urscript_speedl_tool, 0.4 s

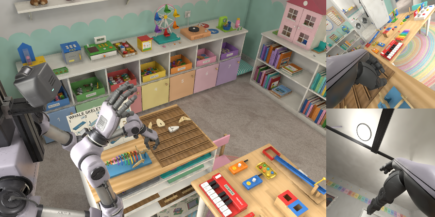R -98 533 684, 73 -4 68, -2 -100 -3, 96, tips 15 -12 123, 26 105 124, 5 106 125, -16 106 122, -40 102 103. L -47 1223 1103, -2 100 -10, -99 -3 -12, 15, tips 15 -32 125, 22 -62 126, 5 -62 125, -11 -40 66, -27 -38 59. Base. Camera 1388, 1 64 77, 100 -2 0

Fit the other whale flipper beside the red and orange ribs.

speedl(in_tool([0.000, 0.000, 0.000, 0.00, 0.00, 0.00]), a=5) # right
rq_move(0) # right
set_thumb([0.000, 0.000, 0.000]) # right
set_index([0.000, 0.000, 0.000]) # right
set_middle([0.000, 0.000, 0.000]) # right
set_ring([0.000, 0.000, 0.000]) # right
set_little([0.000, 0.000, 0.000]) # right
speedl(in_tool([-0.015, -0.037, -0.023, 0.07, 0.10, -0.68]), a=5) # left
rq_move(213) # left
set_thumb([0.000, 0.000, 0.000]) # left
set_index([0.000, 0.000, 0.000]) # left
set_middle([0.000, 0.000, 0.000]) # left
set_ring([0.000, 0.000, 0.000]) # left
set_little([0.000, 0.000, 0.000]) # left
set_base([0.000, 0.000, 0.000])
